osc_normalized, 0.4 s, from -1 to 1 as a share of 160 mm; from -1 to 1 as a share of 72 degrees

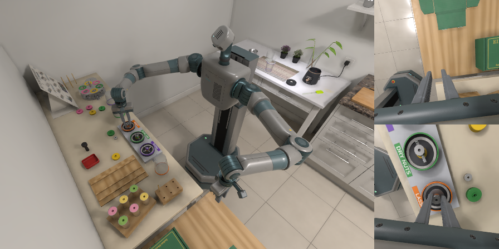R 656 -284 64, 0 0 -100, 89 -46 0, 24. L 581 523 176, 0 -1 -100, 100 0 0, 27. Base. Camera 938 711 1048, -44 -53 -72, -77 64 0

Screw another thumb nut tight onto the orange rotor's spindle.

[0.000, -0.003, -0.005, 0.001, 0.000, 0.000, 0.40, 0.000, 0.000, 0.000, 0.000, 0.000, 0.000, 0.58, 0.000, 0.000, 0.000]
